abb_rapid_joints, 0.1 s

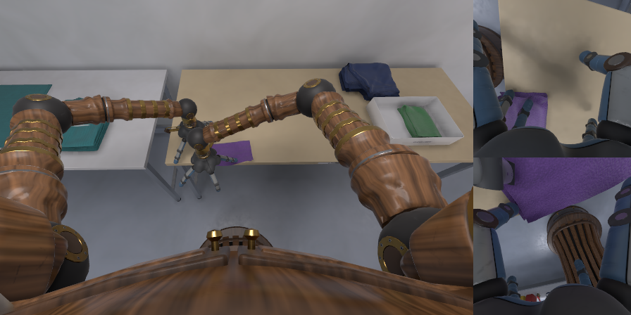R joints 6 71 -117 93 72 -67 -110, 478 120 825, -7 -3 -100, -90 -43 8, 169, tips 0 -94 179, 143 0 160, 0 95 179, -146 0 157. L joints 39 75 -120 93 65 -65 -60, 657 207 831, 6 8 -99, 57 81 10, 144, tips 0 82 179, 146 0 157, 0 -82 179, -146 0 157. Torso joints 477. Base. Camera 102 0 1702, 46 -2 -89, -3 -100 0
T_ROB_R: MoveAbsJ [5.6,71.2,-116.9,93.0,72.3,-67.1,-110.4], vmax, fine, tool0;
T_ROB_R: g_MoveTo 169.5;
T_ROB_R: Set_thumb [0.0,-94.4,179.2];
T_ROB_R: Set_index [143.3,0.0,160.0];
T_ROB_R: Set_middle [0.3,94.7,179.3];
T_ROB_R: Set_ring [-146.0,0.0,157.1];
T_ROB_L: MoveAbsJ [39.1,75.0,-119.7,93.0,65.3,-65.1,-59.9], vmax, fine, tool0;
T_ROB_L: g_MoveTo 143.5;
T_ROB_L: Set_thumb [0.0,81.6,179.1];
T_ROB_L: Set_index [146.0,0.0,157.4];
T_ROB_L: Set_middle [0.0,-81.5,179.4];
T_ROB_L: Set_ring [-146.4,0.0,157.3];
Set_torso [476.9];
Set_base [0.0,0.0,0.0];

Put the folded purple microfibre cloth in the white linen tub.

T_ROB_R: MoveAbsJ [5.4,71.1,-116.8,92.6,72.6,-67.2,-110.7], vmax, fine, tool0;
T_ROB_R: g_MoveTo 169.8;
T_ROB_R: Set_thumb [0.0,-94.1,179.2];
T_ROB_R: Set_index [147.1,0.0,156.2];
T_ROB_R: Set_middle [0.3,94.4,179.2];
T_ROB_R: Set_ring [-145.9,0.0,157.2];
T_ROB_L: MoveAbsJ [39.2,74.8,-119.9,92.7,65.1,-64.8,-60.0], vmax, fine, tool0;
T_ROB_L: g_MoveTo 144.2;
T_ROB_L: Set_index [145.4,0.0,157.8];
T_ROB_L: Set_middle [0.0,-81.9,179.4];
T_ROB_L: Set_ring [-146.3,0.0,157.4];
Set_base [0.1,0.1,0.0];
